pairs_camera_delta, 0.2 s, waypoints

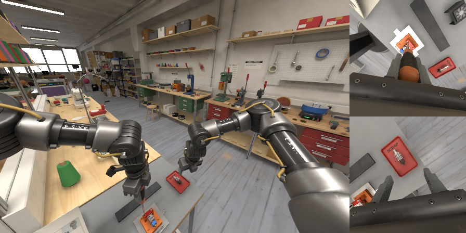R 66 295 634, -11 75 65, 93 -15 33, 70. L -134 306 459, 1 91 40, 16 -40 90, 29. Base. Camera 672, 0 -91 -40

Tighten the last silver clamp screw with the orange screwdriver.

R: position x=+0 y=+0 z=+0 | L: position x=+0 y=+2 z=+1 rotation rx=+0.0 ry=+27.0 rz=+12.2 grip=-29
